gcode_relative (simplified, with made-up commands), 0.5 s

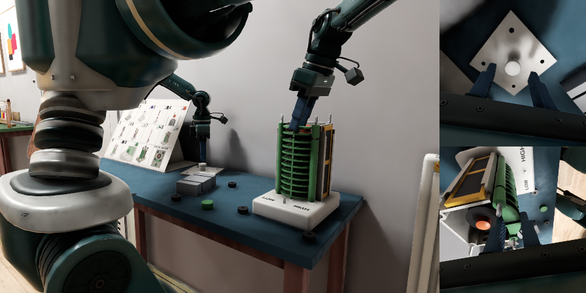R 382 -179 221, -3 31 -95, -99 -11 -1, 24. L 461 261 64, 0 0 -100, -58 -81 1, 53. Base. Camera -184 -521 285, 67 72 -18, 73 -68 0

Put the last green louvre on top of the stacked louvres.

T1 G91 G1 X0.0 Y0.0 Z0.0 A0.0 B0.0 C0.0 S20.8
T2 G91 G1 X-0.2 Y0.0 Z-30.1 A0.1 B0.2 C-0.2 S47.5
